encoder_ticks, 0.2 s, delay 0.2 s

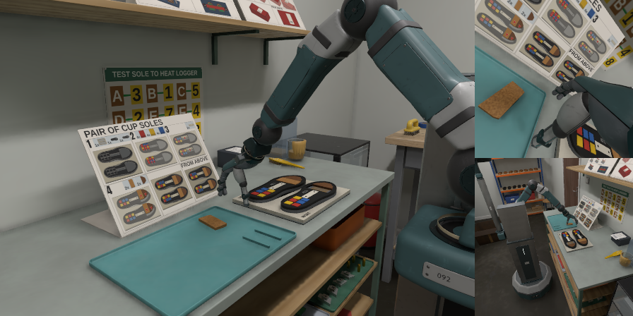R joints 100 35 106 2 1, -23 -587 59, 1 0 -100, -17 -98 0, 91, tips 15 -7 124, 24 100 125, 7 99 125. Torso joints 630. Base. Camera 706 31 422, -74 -62 -25, -64 77 0
3181,2450,3252,2068,2055,91,15,-7,124,24,100,125,7,99,125,630,0,0,2048

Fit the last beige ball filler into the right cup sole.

3182,2450,3251,2068,2055,91,16,-7,124,24,100,125,7,100,125,630,69,0,2051
